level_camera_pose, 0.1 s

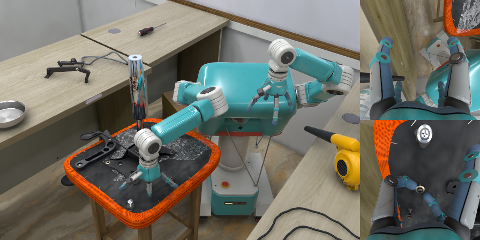R -82 956 896, 0 100 1, -9 0 100, 22, tips 0 -17 111, 96 0 109, 0 18 111, -93 0 112. L 329 710 1047, 0 100 0, -100 0 -1, 126, tips 0 73 123, 73 0 123, 0 -73 123, -73 0 123. Camera 1604, 2 59 81, 100 -3 0
R479739474500600501491500600022t500500500i500500500m500500500r500500500 L582678512500600500400500499126t500500500i500500500m500500500r500500500

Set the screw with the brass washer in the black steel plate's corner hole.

R479739474500600501491500600015t500504500i499500500m500495500r497500497 L582677512
